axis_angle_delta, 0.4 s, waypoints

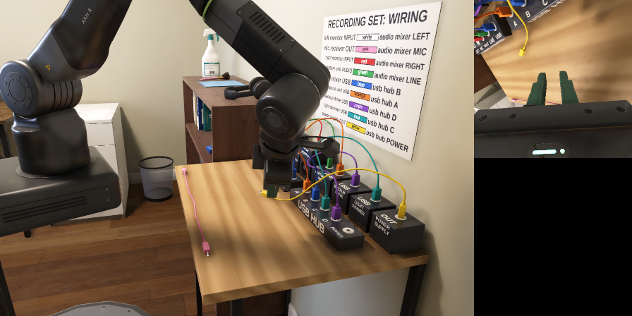R 418 -359 870, 29 46 -84, -51 -67 -54, 20. Base. Camera 19 -835 1153, 52 79 -34, 84 -55 0

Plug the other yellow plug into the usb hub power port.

position: 6.3 9.2 -1.6; rotation: 0.30 0.71 -0.64 28.4
base: 0.0 0.0 0.0
